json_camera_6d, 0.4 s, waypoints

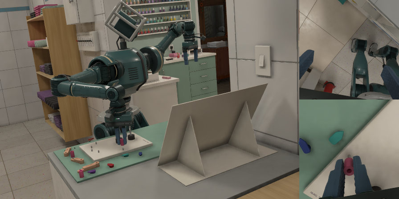R -115 175 1383, 10 97 23, -99 8 12, 15. L 251 -231 1996, 11 97 22, -58 24 -78, 110. Base. Camera 529, -11 -97 -22
{"right": {"position": [-0.115, 0.175, 1.383], "rotation": [-0.099, 0.236, -0.967, -0.990, 0.079, 0.121], "gripper": 0.015}, "left": {"position": [0.251, -0.231, 1.996], "rotation": [0.807, 0.048, -0.589, -0.581, 0.243, -0.776], "gripper": 0.110}, "base": [0.000, 0.000, 0.000]}

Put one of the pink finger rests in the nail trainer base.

{"right": {"position": [-0.113, 0.195, 1.387], "rotation": [-0.100, 0.231, -0.968, -0.990, 0.076, 0.120], "gripper": 0.000}, "left": {"position": [0.251, -0.231, 1.996], "rotation": [0.807, 0.048, -0.589, -0.581, 0.243, -0.776], "gripper": 0.110}, "base": [0.000, 0.000, 0.000]}
